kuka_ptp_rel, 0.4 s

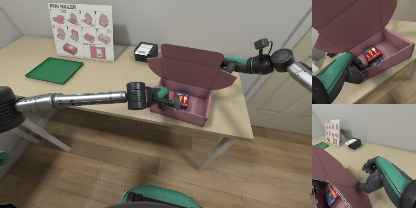R joints 63 43 -57 76 104 -50 8, 603 -111 907, -24 67 -71, 95 32 -1, 43, tips 19 19 125, 21 77 125, 4 77 125, -12 78 122, -27 79 109. L joints 64 50 -81 124 26 -66 75, 456 60 842, 6 -15 -99, -98 16 -8, 0, tips 16 -39 124, 19 -51 124, 5 -51 125, -13 -51 122, -28 -52 109. Torso joints 241. Base. Head 12 45. Camera 132 17 1285, 60 15 -79, 20 -98 -3

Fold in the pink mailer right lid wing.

R: PTP_REL {A1 2.26, A2 0.91, A3 4.09, A4 -7.54, A5 3.54, A6 -7.26, A7 -6.74}
R: GRIP(51.5)
R: SET_thumb({thumb_x -3.5, thumb_y 0.9, thumb_z -0.6})
L: PTP_REL {A1 -0.02, A2 0.05, A3 0.01, A4 0.23, A5 -0.10, A6 -0.14, A7 0.10}
